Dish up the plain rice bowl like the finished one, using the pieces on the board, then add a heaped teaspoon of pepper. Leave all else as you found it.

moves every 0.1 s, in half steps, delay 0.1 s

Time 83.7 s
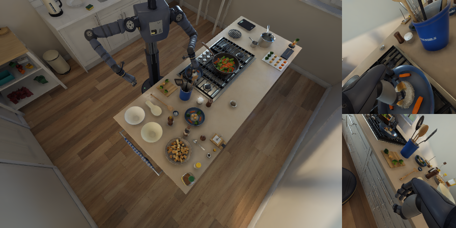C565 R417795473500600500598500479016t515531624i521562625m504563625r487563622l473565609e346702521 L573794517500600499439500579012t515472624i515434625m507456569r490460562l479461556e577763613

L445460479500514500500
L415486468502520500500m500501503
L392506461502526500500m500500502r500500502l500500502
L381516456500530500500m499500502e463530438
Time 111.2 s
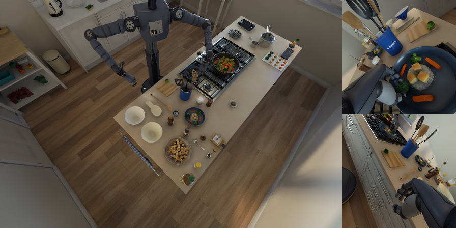C565 R417795473500600500598500479016t515531624i521562625m504563625r487563622l473565609e346702521 L592804514500600500548500587023t514474625i524437626m507436626r490458559l478460553e601730608

L500478500t500503500i500496500m500496500e506484501
L500464500t500505500i500493500m500493500r500500501l500500501e509474504
L500446500t501512500i500486500m500486500r500501503l501501502e508472508
L496434499500498500500i500487500m500487500r500502503l501501504
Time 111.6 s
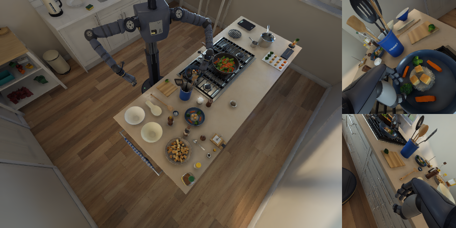C565 R417795473500600500598500479016t515531624i521562625m504563625r487563622l473565609e346702521 L592797514500600500549500587037t514480625i524429626m507428626r490459560l478460554e603725609

L479440495500490500500r500502503l501501504
L456456494500482500500t500502500r500501503l500500504
L427482489502470500500l500500502
L405504484502462500500r500500502e492536492
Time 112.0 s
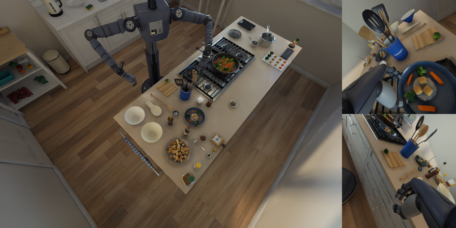C565 R417795473500600500598500479016t515531624i521562625m504563625r487563622l473565609e346702521 L583787513500600500536500593052t515487625i524420626m507419626r490460564l478461559e603721611

L390514480500456500500e477576482
L386516480500450500500r500499501e466596470
L384516479498448500500r500499501
L384518479498450500500
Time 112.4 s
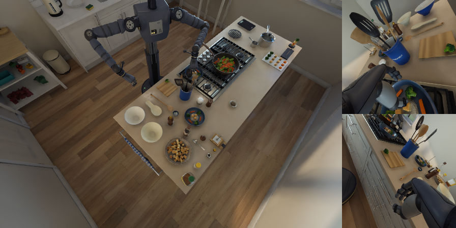C565 R417795473500600500598500479016t515531624i521562625m504563625r487563622l473565609e346702521 L558791509500600500502500600052t515487625i524420626m507419626r490460565l479461559e596741604

L384520477500450500500
L384522477500450500500
L384524479500450498500l500500501
L383528481500450498500e375584420
